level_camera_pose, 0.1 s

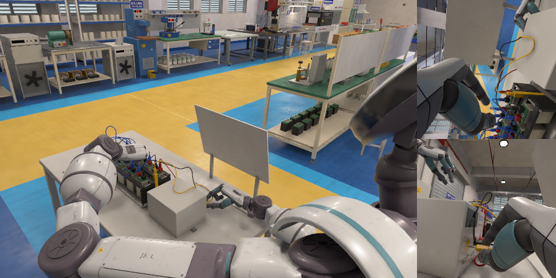R 27 864 1092, -85 53 6, -43 -74 52, 0, tips 21 43 153, 24 70 155, 9 56 79. L -295 628 1052, -25 70 67, -87 14 -48, 8, tips 21 -38 154, 23 -78 155, 8 -54 93. Base. Camera 920, 1 44 90, 100 -3 0
R507716523415553506457426552000t500500500i500500500m500500500 L426657513475570567413514452008t500500500i500500500m500500500 B500500500

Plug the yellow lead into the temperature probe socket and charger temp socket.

R506716523415553506457426552000t501511497i502487496m500499500
